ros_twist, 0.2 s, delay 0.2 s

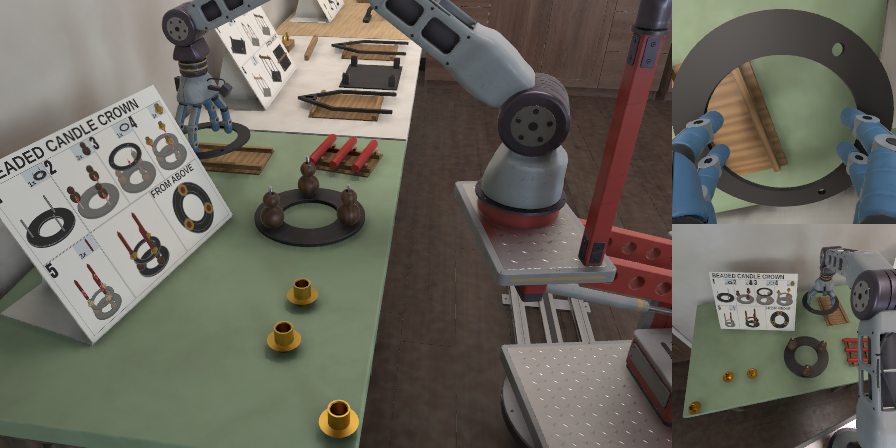R 951 -242 102, -3 -2 -100, 48 88 -4, 109, tips 18 -64 148, 18 61 148, -18 61 149, -18 -64 149. Base. Camera 723 1045 644, -4 -85 -52, -100 5 0

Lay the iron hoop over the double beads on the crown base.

twist: {linear: {x: -0.147, y: 0.110, z: 0.079}, angular: {x: -0.01, y: -0.09, z: -1.15}}
gripper: {position: 0.126}
thumb: {thumb_x: 0.000, thumb_y: 0.000, thumb_z: 0.000}
index: {index_x: 0.000, index_y: 0.000, index_z: 0.000}
middle: {middle_x: 0.000, middle_y: 0.000, middle_z: 0.000}
ring: {ring_x: 0.000, ring_y: 0.000, ring_z: 0.000}
cmd_vel: {linear: {x: 0.000, y: 0.000}, angular: {z: 0.00}}
